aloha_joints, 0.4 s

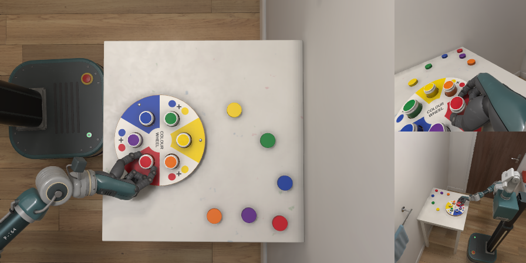R joints -21 57 -20 128 -17 -45 133, 432 -210 42, 54 53 -65, 70 -72 -1, 22, tips 14 21 124, 14 70 125, 7 45 62, -10 43 56, -22 42 51. Torso joints 695. Camera 589 -172 1052, -2 3 -100, 100 -4 -3
[-0.372, 0.989, -0.356, 2.235, -0.291, -0.792, 2.326, 0.23, 0.014, 0.021, 0.124, 0.014, 0.070, 0.125, 0.007, 0.045, 0.062, -0.010, 0.043, 0.056, -0.022, 0.042, 0.051, 0.695]

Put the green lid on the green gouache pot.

[-0.298, 1.040, -0.369, 2.285, -0.200, -0.865, 2.311, 0.37, 0.014, 0.013, 0.124, 0.015, 0.081, 0.125, 0.006, 0.046, 0.070, -0.010, 0.041, 0.063, -0.021, 0.040, 0.057, 0.694]
